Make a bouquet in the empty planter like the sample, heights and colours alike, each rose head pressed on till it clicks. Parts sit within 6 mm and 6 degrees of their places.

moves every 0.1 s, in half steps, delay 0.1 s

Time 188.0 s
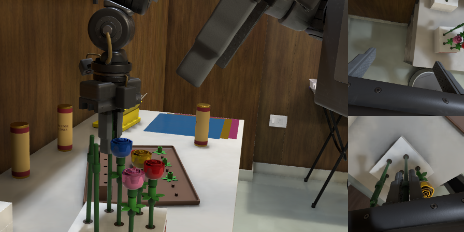C513 R474566443501600500558500582012e497474496 L506513347452587513527500596110e592448304

R502512502
R500512502
R500512500
R500512500
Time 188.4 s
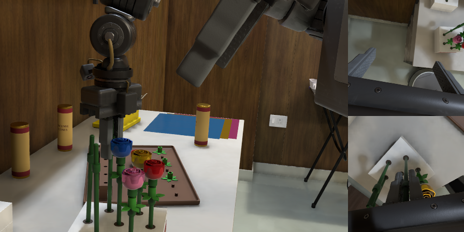C513 R474568444500600500558500582012e497476496 L507513347452587513527500596110e592448304

R500512500
R500512500
R502512500
R502510500
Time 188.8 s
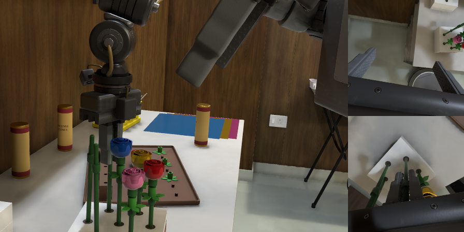C513 R474571444500600500558500582012e496478496 L506513347452587513527500596110e592448304

R500508502498500502500
R500506502498500502514
hold
R500502500
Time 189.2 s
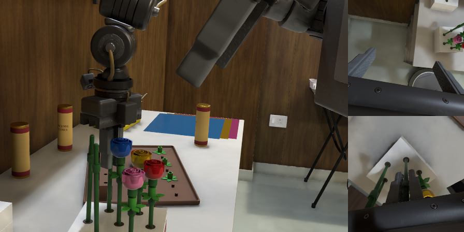C513 R474573444499600499558501582012e496479497 L506513347452587513527500596110e592448304

hold
hold
hold
hold
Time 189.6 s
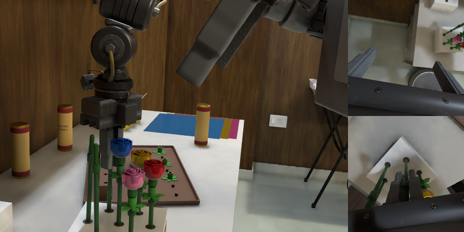C513 R474573444499600499558501582023e496479497 L507513347452587513527500596110e592448304

hold
hold
hold
hold
